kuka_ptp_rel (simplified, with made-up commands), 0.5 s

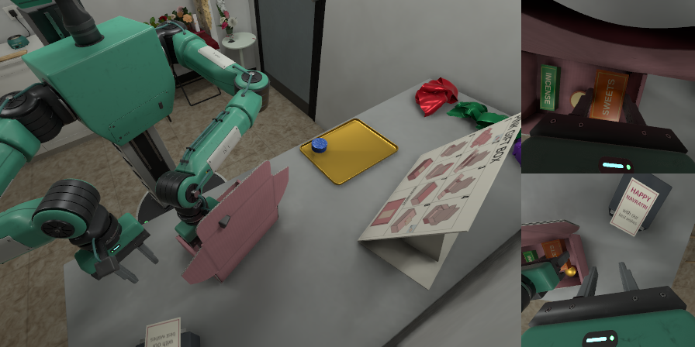R joints 80 56 -67 109 -99 99 -129, 584 -302 180, 18 0 -98, -2 -100 -1, 41. L joints 84 -3 -87 73 71 -89 76, 619 -148 81, 21 1 -98, -1 -100 -1, 54. Torso joints 544. Base. Camera 933 -253 695, -46 44 -77, 77 63 -9

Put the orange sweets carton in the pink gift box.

R: PTP_REL {A1 -0.16, A2 0.04, A3 -0.06, A4 -0.01, A5 -0.11, A6 -0.18, A7 -0.05}
L: PTP_REL {A1 -3.46, A2 -0.39, A3 -3.46, A4 -1.92, A5 -2.28, A6 4.43, A7 -0.03}
L: GRIP(48.4)
SET_torso({t1 1.5})
